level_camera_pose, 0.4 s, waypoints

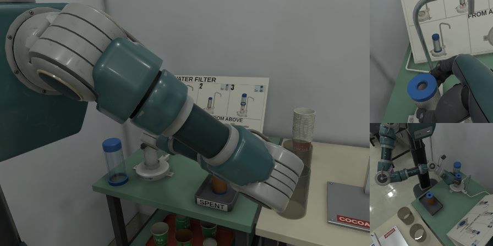R -142 386 820, -58 64 51, 65 -2 76, 41, tips 16 17 124, 24 72 126, 7 73 125, -10 43 56, -22 42 51. Camera 499, -3 37 93, 100 7 0
R465597455442564551565498576041t500500500i500500500m500500500r500500500l500500500

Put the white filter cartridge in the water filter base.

R466594453442564551565498576053t500493500i500509500m500508500r500499502l500499501
